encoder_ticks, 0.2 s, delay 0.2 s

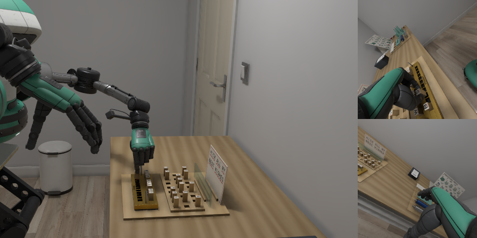R joints -35 70 87 117 90 -97 7, 338 -480 339, 0 0 -100, 100 0 0, 96, tips 15 -12 123, 21 106 124, 4 106 125, -13 107 122, -28 104 102. L joints 85 43 -90 98 102 -51 -38, 481 40 74, 1 -2 -100, -10 100 -2, 2, tips 15 -34 124, 16 -58 125, 7 -45 63, -10 -42 56, -22 -42 51. Torso joints 241. Base. Camera 470 -1180 579, 11 96 -26, 99 -11 4
1647,2842,3036,3381,3070,939,2128,96,15,-12,123,21,106,124,4,106,125,-13,107,122,-28,104,102,3018,2540,1028,3162,3214,1466,1611,2,15,-34,124,16,-58,125,7,-45,63,-10,-42,56,-22,-42,51,241,0,0,2048

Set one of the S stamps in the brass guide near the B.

1647,2842,3036,3381,3070,939,2128,96,15,-12,123,21,106,124,4,106,125,-13,107,122,-28,104,102,3010,2539,1029,3159,3216,1469,1603,0,16,-44,120,18,-49,122,7,-45,63,-11,-43,56,-22,-42,51,241,0,0,2048
